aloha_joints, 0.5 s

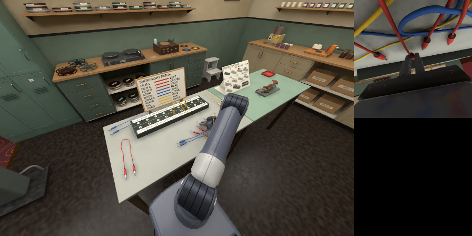R joints 62 69 69 64 57 52, 466 -413 32, 71 27 -65, -36 93 0, 13. Torso joints 584. Base. Head -31 45. Camera 10 109 762, 60 -37 -71, -52 -85 0
[1.090, 1.206, 1.199, 1.119, 1.000, 0.912, 0.11, 0.584, 0.000, 0.000, 0.000, -0.549, 0.787]

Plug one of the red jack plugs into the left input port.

[1.001, 0.995, 1.489, 1.083, 0.955, 0.665, 0.00, 0.584, 0.000, 0.000, 0.000, -0.548, 0.788]
